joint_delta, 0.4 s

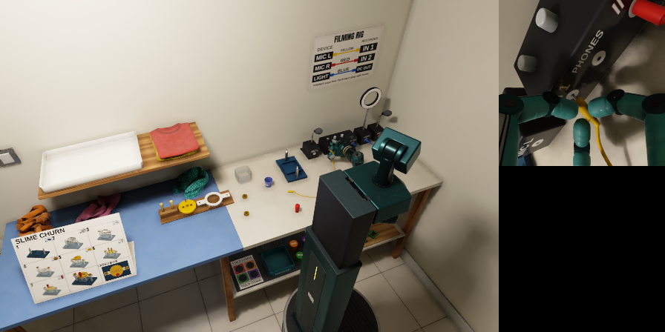R joints -60 48 47 -105 33 -76, 342 683 842, -2 72 -70, 3 -69 -72, 14, tips 0 -13 135, 14 8 136, -14 8 136. Torso joints 537. Base. Camera -690 -606 2196, 27 69 -68, 92 -38 -2

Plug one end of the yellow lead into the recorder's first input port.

R496453577470464546503t500497501i501500501m500500500 B500500500
